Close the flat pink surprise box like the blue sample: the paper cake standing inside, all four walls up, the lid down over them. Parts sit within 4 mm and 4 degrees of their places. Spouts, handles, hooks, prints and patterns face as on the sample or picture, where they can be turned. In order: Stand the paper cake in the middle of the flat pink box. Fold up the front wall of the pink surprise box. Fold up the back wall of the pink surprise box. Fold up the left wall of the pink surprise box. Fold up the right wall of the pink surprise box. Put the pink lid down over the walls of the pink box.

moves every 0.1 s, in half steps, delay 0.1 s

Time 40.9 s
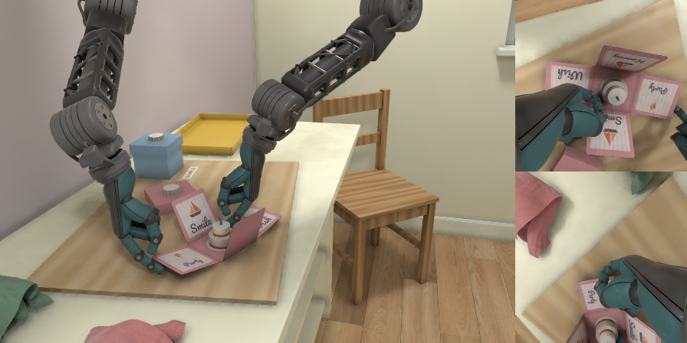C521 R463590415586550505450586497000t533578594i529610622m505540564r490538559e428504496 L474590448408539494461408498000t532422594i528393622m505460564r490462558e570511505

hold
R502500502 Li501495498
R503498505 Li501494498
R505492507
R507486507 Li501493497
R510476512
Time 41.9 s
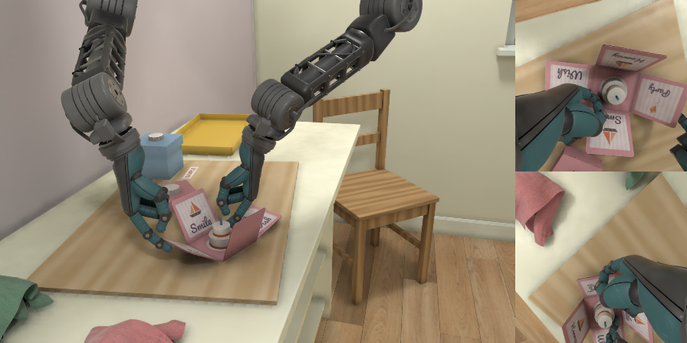C521 R469580422586551505450586497000t533578594i529610621m505540564r490538559e425506507 L474590447408539494461408498000t532422594i528392622m505460564r490462558e570511505

R534470540
R536480542
R536492542e497504534
R534502540
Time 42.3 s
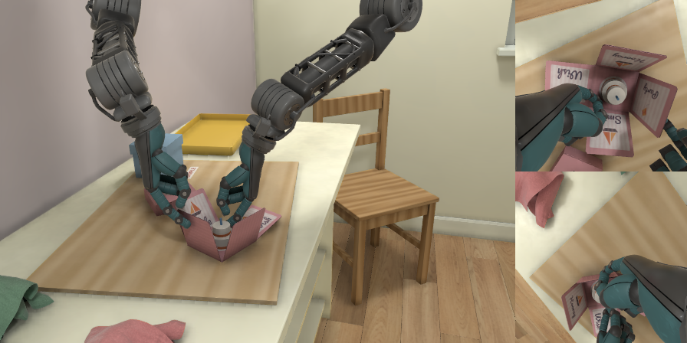C521 R476576430586550505450586497000t533578594i529610621m505540564r490538559e424508515 L474590448408539494461408498000t532422594i528392622m505460564r490462558e570511505

R532510538 Li501493497
R527514531
R519516523
R507508509 Li501493498
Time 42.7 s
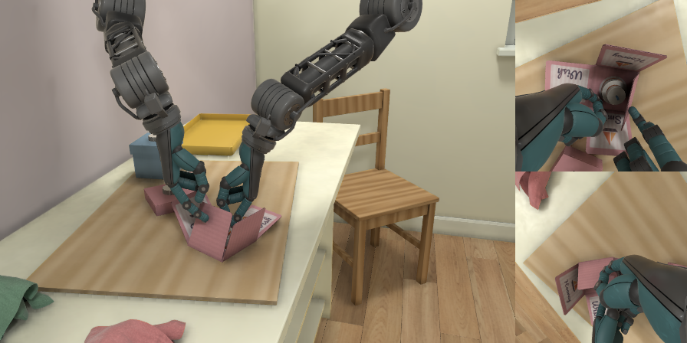C521 R482579437586550505450586497000t533578594i529610621m505540564r490538559e426508520 L474590447408539494461408498000t532422594i528392621m505460564r490462558e570511505

R497498495
R483488477 Li501492498
R471484465 Li502491497
R461490455 Li502491496
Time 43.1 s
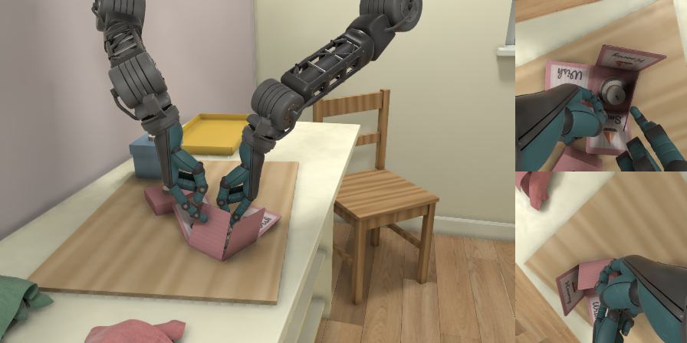C521 R479577433586550505450586497000t533578594i528610621m505540564r490538559e425508517 L474590447408539494461408498000t532422594i528392623m505460564r490462558e570511505

R457500453 Li502494497
R457510451
R461518453 Li502490496
R475514470 Li502490495
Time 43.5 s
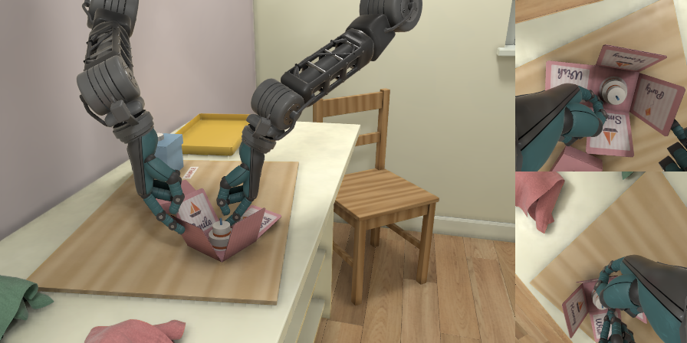C521 R470579423586550505450587497000t533578594i528610621m505540564r490538559e424506508 L474590448408539494461408498000t532422594i529392623m505460564r490462558e570511505

hold
Li502491496
Li502489495
R500498500
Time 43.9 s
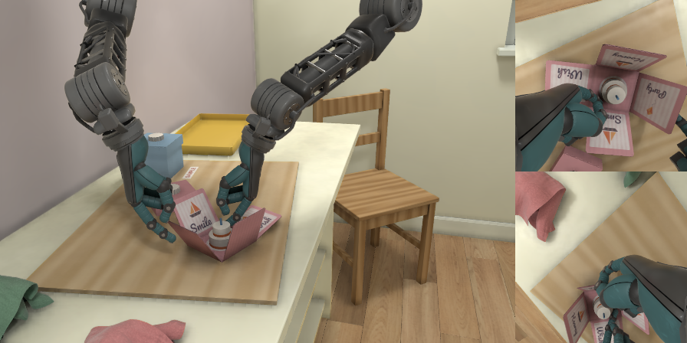C521 R468579421586550505450587497000t533578594i528610621m505540564r490538559e424506507 L474590447408539494461408498000t532422594i528391622m505460564r490462558e570511505

R498484498500498500500 L502502500
R498468498500496498500 L502498500
R498458498501492496500 L504492501
R503458505501488496500 L508488503e514500500
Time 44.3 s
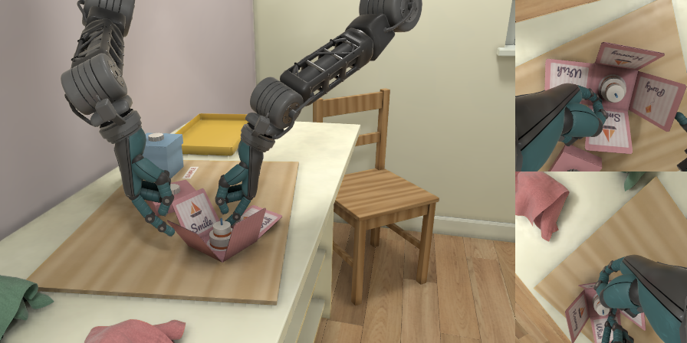C521 R468573421587549508451587496000t533578594i528610621m505540564r490538559e423505507 L474589448408539494461408498000t532422594i530385619m505460564r490462558e570511506

R514464516501484494500 L517484509500500498500i501494497
R527478531501480492500 L530482517501500496500i500501501
R536500542502478490500 L549486532501500494500i499508504
R541518547504478490500 L564488541501500492500i498509504
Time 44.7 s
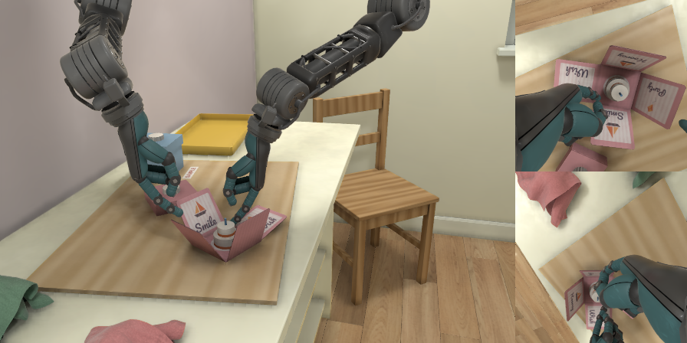C521 R473568427587545520457590490000t533578594i528610621m505540564r490538559e422506508 L480585451409542494458409498000t532422594i530384619m505460564r490462558e577511509

R541534545503478492500 L574490544501500492500
R538540541501478492500 L574494544501500492500e567486537
R529538531501482494500 L562502542501500492500
R521530520502488498500 L547510536501500492500
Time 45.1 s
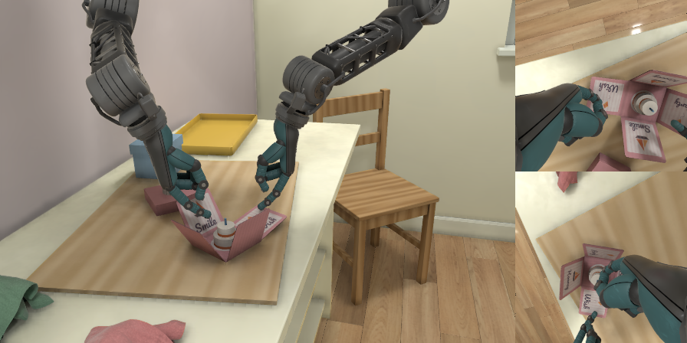C521 R481576436585539534463592485000t533578594i528610621m505540564r490538559e425507509 L495584460412548494453412497000t532422594i529389621m505460564r490462558e590508517

R511522510500494500500 L527520523i500501500
R505516505 L515526510500500498500
R500512502500500500500 L502522502
R498508500 L496514497
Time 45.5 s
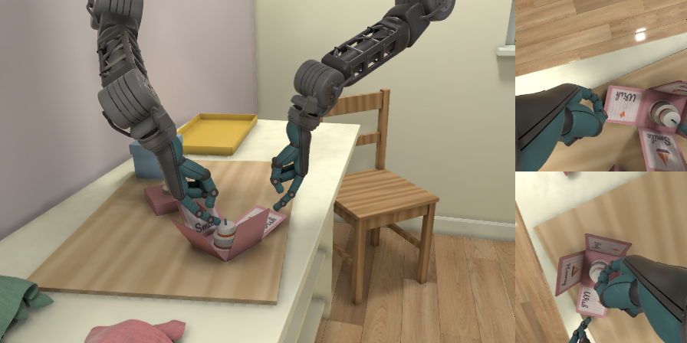C521 R483580438584539537464592484000t533578594i528610621m505540564r490538559e427507508 L499589464413549494451413497000t532422594i529390621m505460564r490462558e592508520

R498506498 L495510495
R498506500 L497506495
R498504500i501502499
hold
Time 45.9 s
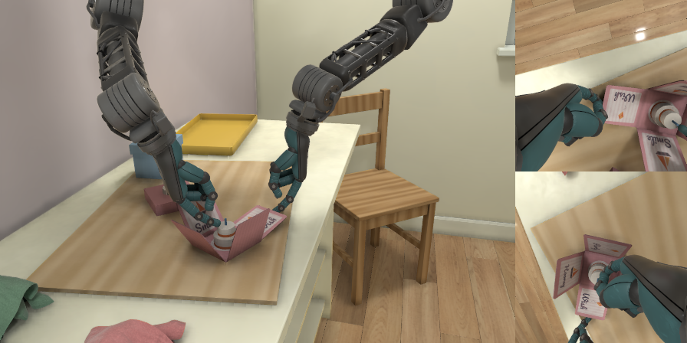C521 R482581438584539536464592484000t533578594i528607622m505540564r490538559e427507508 L499590463413549494451413497000t532422594i529390621m505460564r490462558e591508519

L498500500
Ri501504499
R500500500 L500500500
R500496500i501505498 L502500500500504500500
R500492500500500498500i501506498 L502500500500506500500
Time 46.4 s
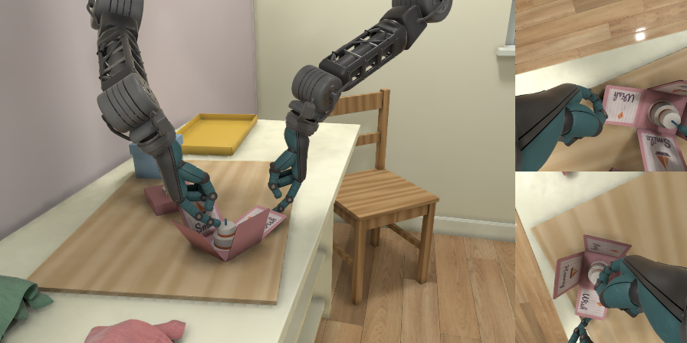C521 R482581438584539537464592484000t533578594i528608622m505540564r490538559e427507508 L498590463413549494451413497000t532422594i529390621m505460564r490462558e591508518

R502490500i501505498 L502500498
R506490499i500501500 L503500496
R514496498i500497501
R521500495 L503500496
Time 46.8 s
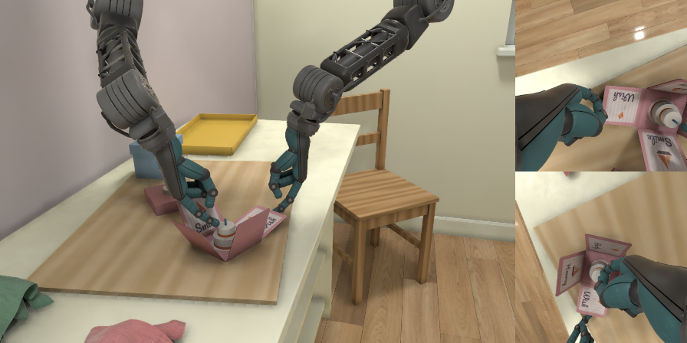C521 R483579438585539536465592485000t533578594i529613621m505540564r490538559e427507508 L499590462413550496451413498000t532422594i529390621m505460564r490462558e591508518

R515506496
R507508497 L503500496
R500510498
R500508500
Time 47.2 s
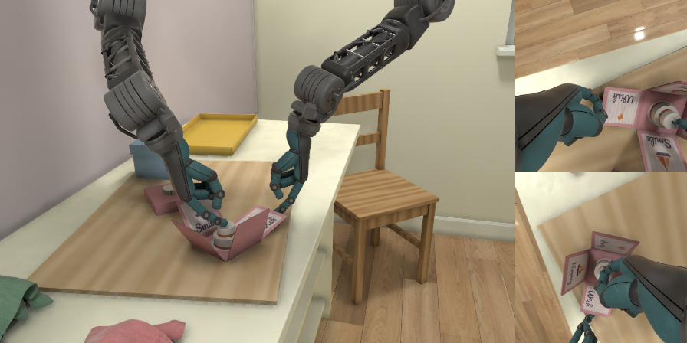C521 R486580437585538537465592485000t533578594i529610621m505540564r490538559e429507506 L499590462413549496451413498000t532422594i529390621m505460564r490462558e591508517

R498506500i500501500
Ri500502499
hold
Ri500504498
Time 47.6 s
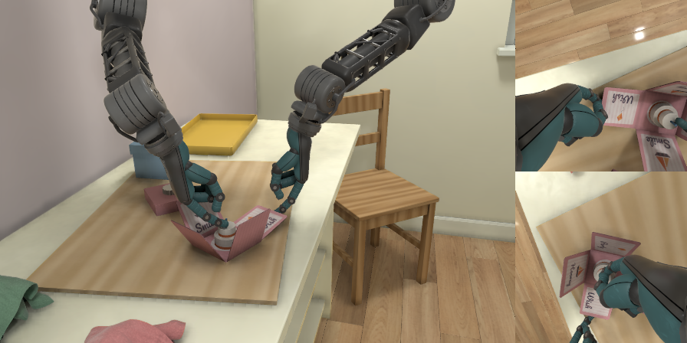C521 R485581437585539537465592484000t533578594i529607622m505540564r490538559e429507506 L499590461413550496451413498000t532422594i529390621m505460564r490462558e591508517

Ri500505498 L500500500
L498500498
L497500495
Ri500506498 L497496495
L495488493
L490476488
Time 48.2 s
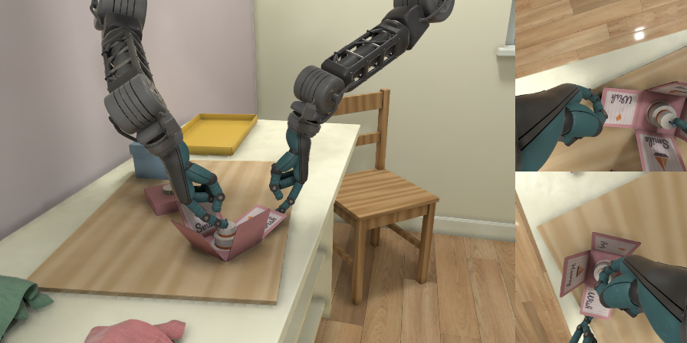C521 R486581437585539537465592484000t533578594i529607622m505540564r490538559e429507506 L499590461413550496450413498000t532422594i529390621m505460564r490462558e591508517

Ri500507497 L484466483
L478458476e495502481
R500502502i500508497 L471456469i500501501
Ri500507498 L467460464
